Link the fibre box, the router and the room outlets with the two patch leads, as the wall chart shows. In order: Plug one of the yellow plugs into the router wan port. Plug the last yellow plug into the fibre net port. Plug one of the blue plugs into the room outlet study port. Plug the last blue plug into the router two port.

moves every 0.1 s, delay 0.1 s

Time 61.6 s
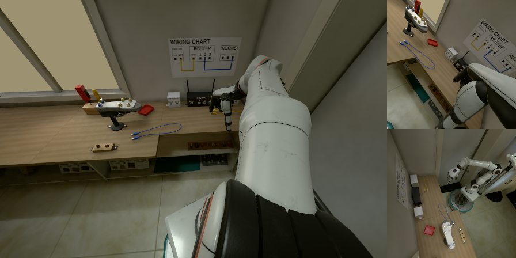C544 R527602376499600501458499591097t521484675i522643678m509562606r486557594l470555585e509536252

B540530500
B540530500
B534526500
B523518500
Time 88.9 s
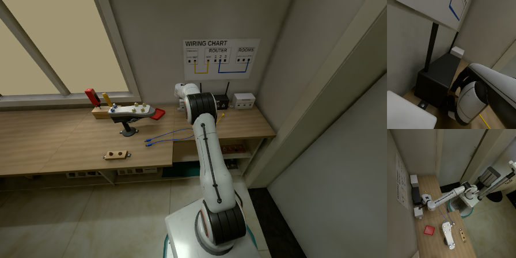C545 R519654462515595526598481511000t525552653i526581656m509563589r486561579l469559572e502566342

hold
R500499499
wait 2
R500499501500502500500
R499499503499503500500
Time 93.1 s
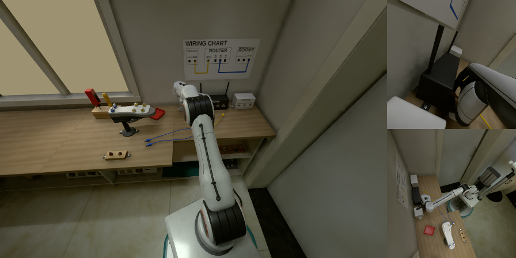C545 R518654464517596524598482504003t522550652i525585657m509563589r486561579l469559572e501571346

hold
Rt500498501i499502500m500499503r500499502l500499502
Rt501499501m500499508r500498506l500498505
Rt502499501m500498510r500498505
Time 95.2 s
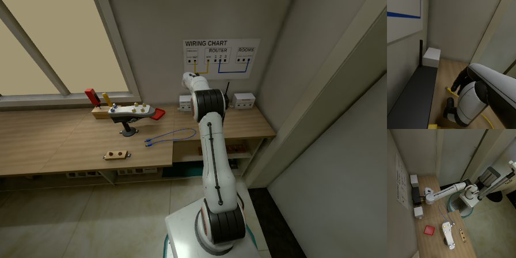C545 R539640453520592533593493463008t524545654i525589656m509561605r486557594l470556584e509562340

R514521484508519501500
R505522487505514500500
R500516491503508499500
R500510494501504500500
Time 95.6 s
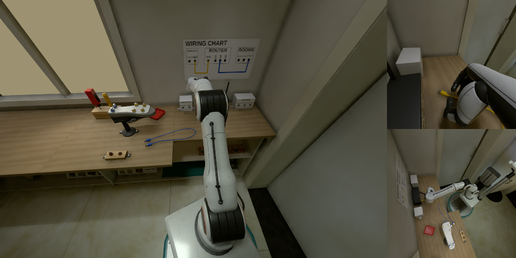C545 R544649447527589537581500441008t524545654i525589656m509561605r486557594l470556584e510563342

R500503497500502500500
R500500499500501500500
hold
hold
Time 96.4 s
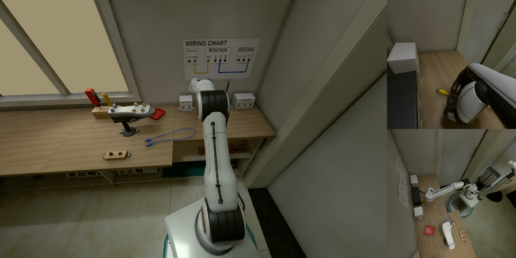C545 R546652447517592536581508442003t525549654i526585657m509561605r486557594l470556584e514562341

R516503503497495518500t501506498i501494497m500501497r500500497l500500498
R516503503497495519500t500498500i499500500m500501500r499500500l500500501
R516504503497495517500t500503498i501495498m500500499r500500498l500500499
R515506503497496515500t499498502i499501502m500500502r500500501l501500502
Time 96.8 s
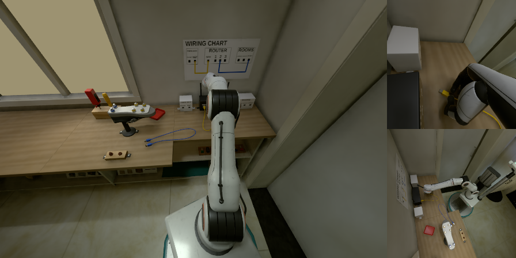C545 R552654449491595531580526446001t525550653i526583655m509562604r486557593l469556584e523563342

R510508502499497509500t500503499i500497499m500500499r500500499l501500499
R505507501t500499502i500502502m500500502r500500501l500500501
R501504499t500499501i500501501
R500500499r500500501
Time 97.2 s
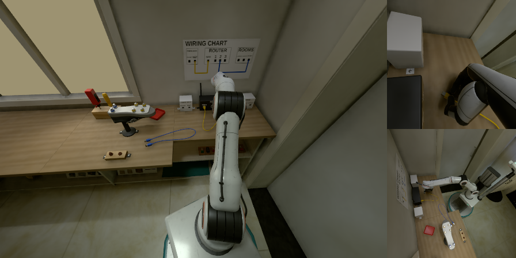C545 R554657450482594530580531448000t525551654i526583657m509562605r486557593l469556584e526565343

hold
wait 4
R499499499
hold
hold
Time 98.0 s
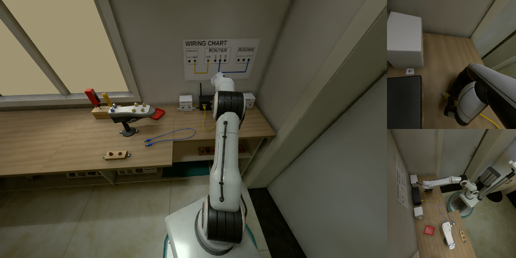C545 R554657450483594530580531448001t524550655i526583657m509562606r486557594l469556584e526565343

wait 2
R500500499
R500501499500499500500
R500503499
R500503499
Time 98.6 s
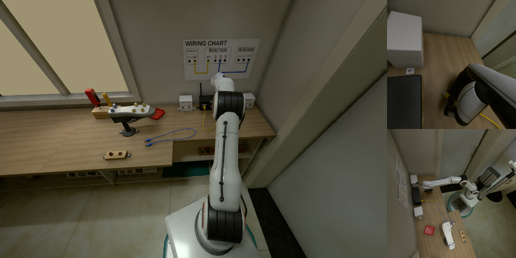C545 R554658450482594530580531449001t524550655i526583657m509562606r486557594l469556584e526565343

R500503499
R500503498
R500499499
hold
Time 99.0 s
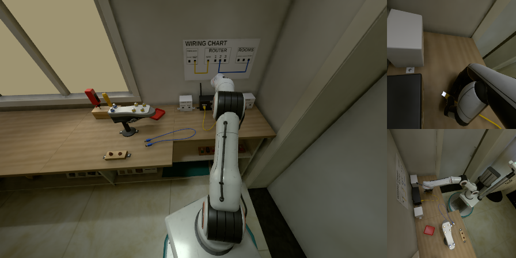C545 R554659450482594530580531449001t525550654i526583657m509562606r486557594l469556584e526565343

hold
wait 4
R499499499
R498500499
R498500500t499501500
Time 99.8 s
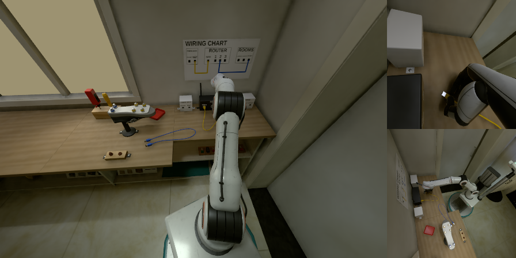C545 R554659450482594530580531449001t525550655i526583657m509562606r486557594l469556584e526565343

R498500500
R498500500
R498500500
R498500500
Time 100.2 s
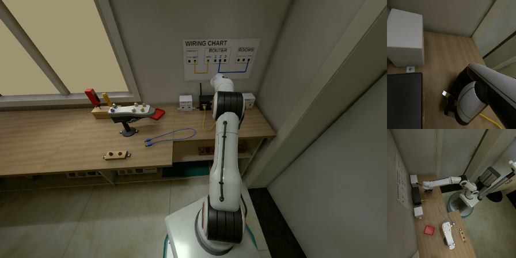C545 R553659450482594530580531449000t524552654i526583657m509562606r486557594l469556584e526565344

R498500500t500498501
R498500500
R498501501
R498501501t500498502
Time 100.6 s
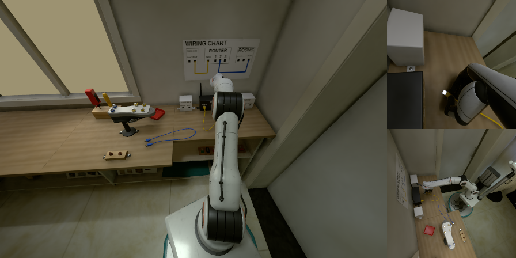C545 R552659451482594530580531449000t524551654i526583657m509562606r486557594l469556584e525566344

R498502500t500498502
R498502500
R499503500
R499501500500501500500
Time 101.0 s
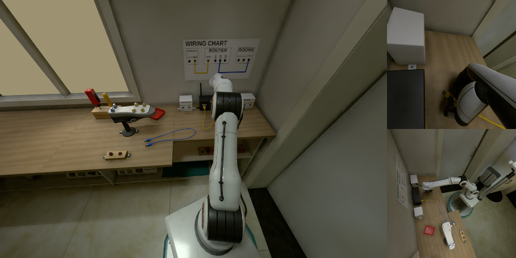C545 R551659451482594530580531449003t524548656i526583657m509562606r486557594l469556584e525566345

R499501500
R498501500t500501499
R498501500500500500500
R497502501499500495500t500501499
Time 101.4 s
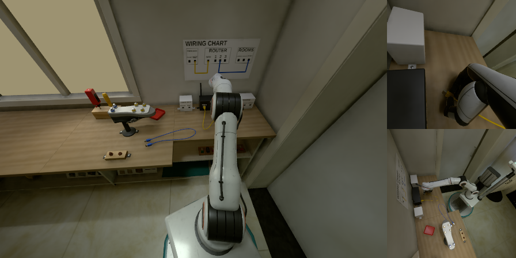C545 R551660452483594530580531448002t524549655i526583657m509562606r486557594l469556584e524567345

R496502501498501490500
R495502501498501486500t500501500i499500500
R496502501500501484500t500501500
R495502500503501482500
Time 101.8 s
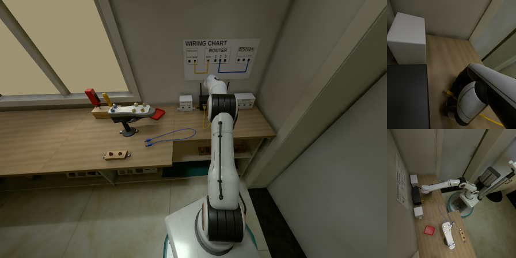C545 R550661452498596527583516447001t525550655i525583657m509562606r486557594l469556584e519570348

R495502499506501481500
R495503499510501483500
R495503499513501486500
R497503498509501492500
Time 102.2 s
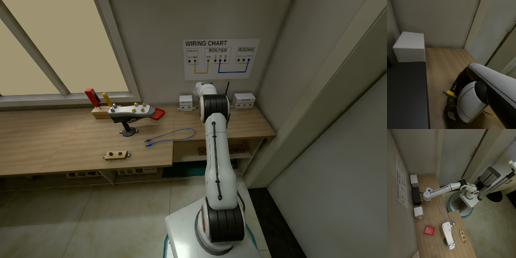C545 R550661453522590537584501446001t525551654i525583657m509562606r486557594l469556584e513568346

hold
hold
R500502499500500500500t499502500i500497499
Rt501509496i502490495m500500496r500500497l501500497
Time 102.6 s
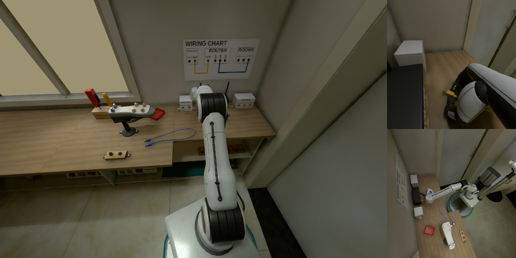C545 R550661453527587542584500446000t525551654i525583656m509562606r486557594l469556584e512568346

Rt501515493i503484492m500499495r500500496l501501496
R501501499t501517492i503483491m500500495r500500496
Rt501517492m500500495r500500496l501501496
Rm500500495r500500496
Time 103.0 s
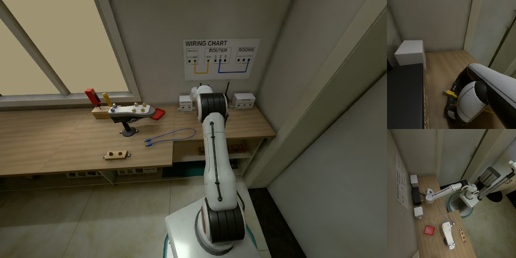C545 R550661453527587542584500446000t525552654i526581655m509562599r486557589l470557580e512568346

R501500499t501518491m500500496r500501496l501501497
R501497499m500500496r500501496l500501497
R501492499m500500496r500501496l500501497
R501483499t502516492i503486493m500500496r499501496l500501497
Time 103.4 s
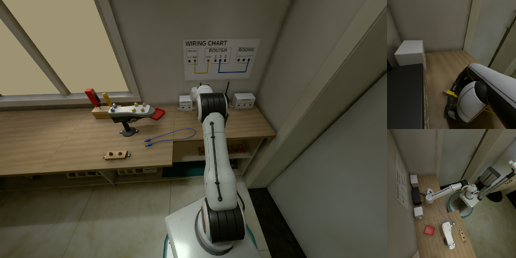C545 R550660453527587542584500446000t525553654i526581656m509562594r486558584l470558576e512567345

R500478499t501511495i502490495m500500496r499501496l500501497
R500485499t501507497i501494497m500501496l500501497
R500494499m500502498r500502498l500501498
Rt501508496i501493497m500502499
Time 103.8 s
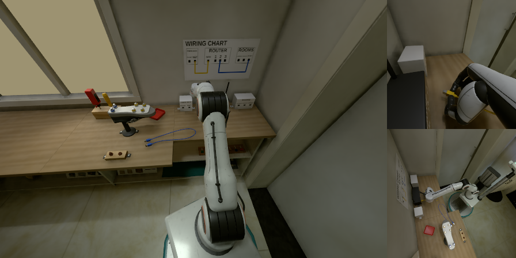C545 R550654452527587542584500446000t525553654i526581656m509562589r486559580l469560572e512565344

Rt501507497r500502499
Ri501493497
R500502499500500499500
R500505499500500498500
R500508500499500497500
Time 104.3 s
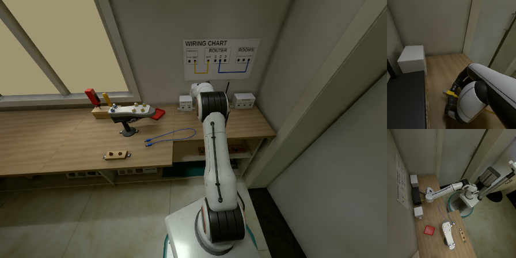C545 R550655452527587542584499446000t525553654i526582656m509564589r486561579l469560572e512565344

R500509500498500497500
R500508499499500497500
R500505499
hold
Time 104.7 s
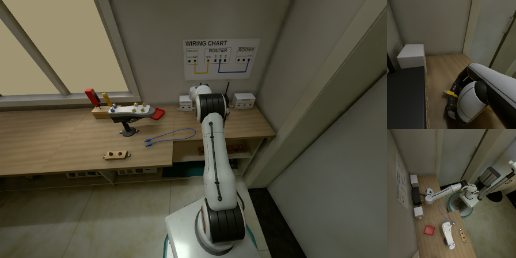C545 R550659452531586540584495446000t525553654i526582656m509564589r486561579l469560572e511568346

hold
hold
R500499499499501500500
R499500499
R499502499
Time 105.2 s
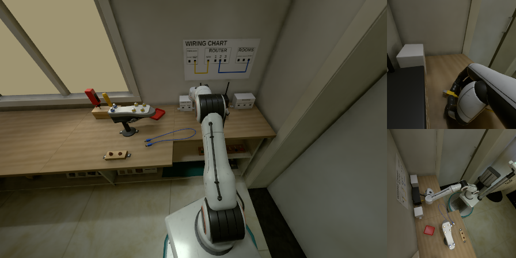C545 R550659452532586539583494445000t525553654i526582656m509564589r486561579l469560572e511569347

R500503499500500501500
R500503499
R500503499
R500503499
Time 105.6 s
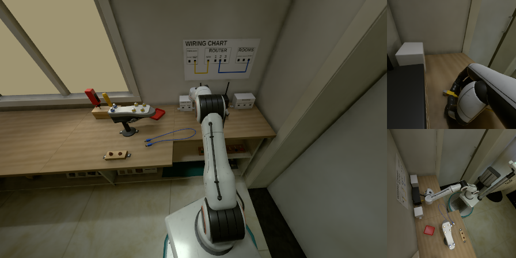C545 R550661452531587539583495445000t525553654i526582656m509564589r486561579l469560572e511570347

R500499499t502509496i501492497
Rt502510495i502491496
hold
Rt502511495i502490496
hold
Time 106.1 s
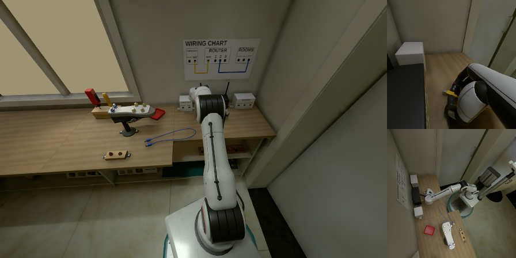C545 R550661452531587539583495445000t525553654i526582656m509564589r486561579l469560572e511570347

hold
Rt502510495i501491496
Rt501504498i501496498
Rt500499500i501500500
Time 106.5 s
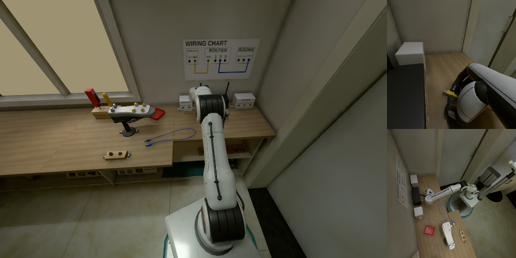C545 R550661452531587539583495445000t525553654i526581656m509564589r486561579l469560572e511570347

Rt500499500i500501500
Rt500498500i500502500
Rt500498500i499502500
Rt500495500i500504499m500500501r500500501l500500501
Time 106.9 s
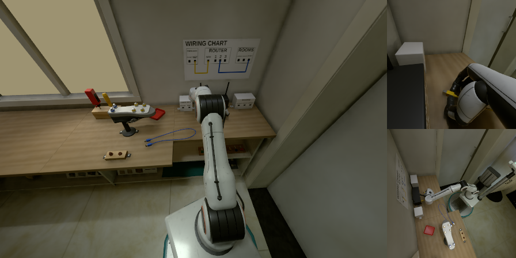C545 R550661452531587539583495445002t525550654i526584657m509564589r486561579l469560572e511570347

Rt499494500i499504499m500499507r500496504l500499502
Rt499494501i499503500m500497510r500497508l501497507
Rm500498511r500499506l501496509
Rt500497501m499500508r500500509l501498504
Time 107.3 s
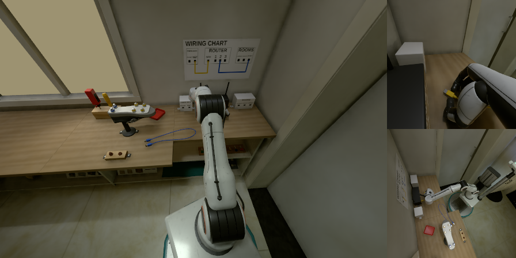C545 R550661452531587539583495445008t525545654i525588656m509561597r486557585l469558577e511570347

Rt499497501m500500503l500500502
Rt499498501m500500503r500499506l501500502
R500499499m500500503
Rt499499501l500500502
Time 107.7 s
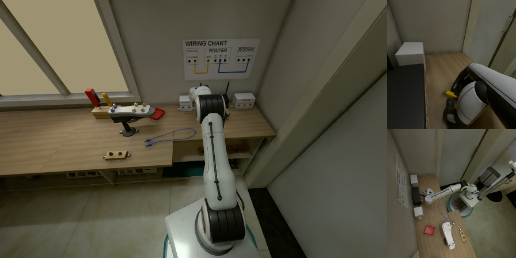C545 R550661452531587539583495445010t525544654i525588657m509561603r486557593l470556581e511570347

R500497499t499500501l500500502
R500493499
R501486497500500501500t500501500l501499502
R501480494499500504500t501502499
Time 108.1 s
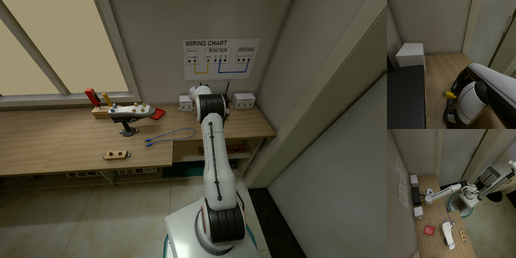C545 R550658452530587539584496445010t524544655i525588657m509561605r486557594l470556584e511568346

R503479491497500511500
R505481489496499518500
R506484488496498522500
R506487488496497523500
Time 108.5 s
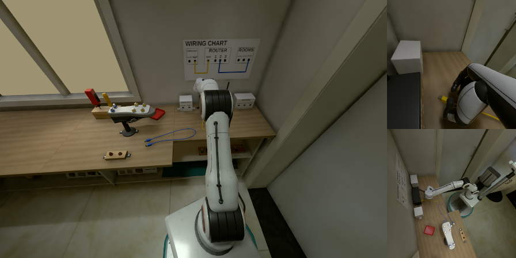C545 R550652448513592536584509446008t524545654i525589657m509561605r486557594l470555585e515563342

R505489488496496520500
R504491489497497516500
R502494491498498511500
R501495493498498506500
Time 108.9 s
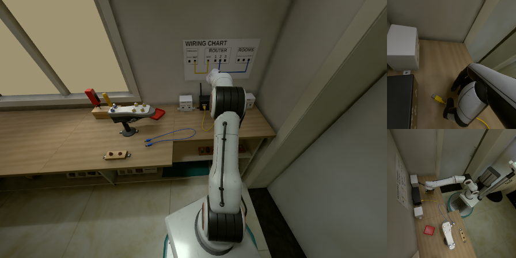C545 R550648443485594531581530449008t525545654i525589657m509561605r486557594l470555585e523557336

R500497495499499503500
R500498498
hold
hold
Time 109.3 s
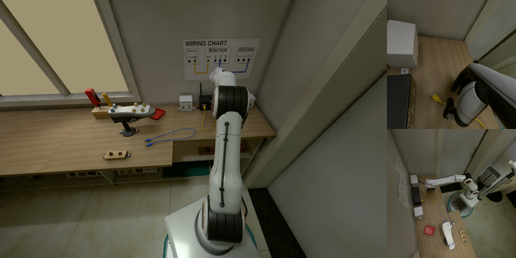C545 R550647442482594530580531449008t525545654i525589657m509561605r486557594l470555585e524556335

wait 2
R499501502501501496500
R498504507502502491500
R496508511503504486500
R495510513504505483500
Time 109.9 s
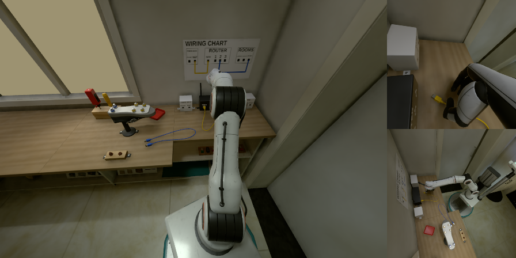C545 R550649445494594532582523447008t525545654i525589657m509561605r486557594l470555585e521558338

R494512513504505481500
R495514512504505481500
R496516510504505484500
R497517508503504487500
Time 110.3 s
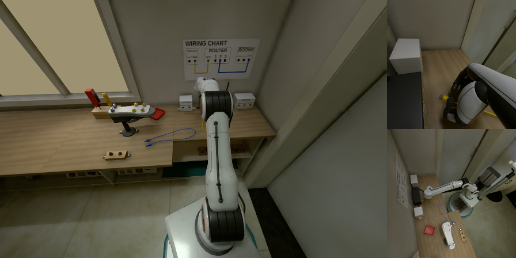C545 R550654451518591536582506443008t525545654i525589657m509561605r486557594l470555585e515564343

R498515505502502492500
R500511501501501497500
R501505500
hold
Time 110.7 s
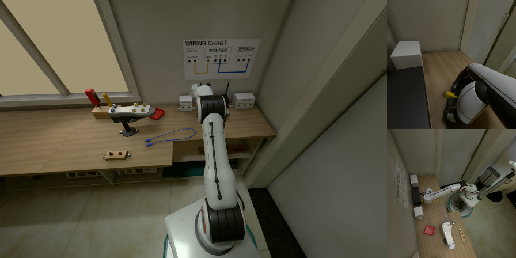C545 R550660453528588537580499440008t525545654i525589657m509561605r486557594l470555585e512571348

R500499499
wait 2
R499500499
R499501498500499500500
R499502498
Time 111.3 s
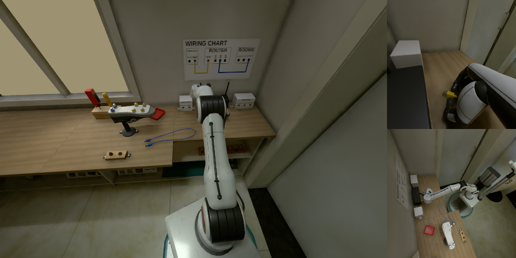C545 R550661453528588537580500441008t525545654i525589657m509561605r486557594l470555585e512571348

R500503499
R500504500
R500499499
hold
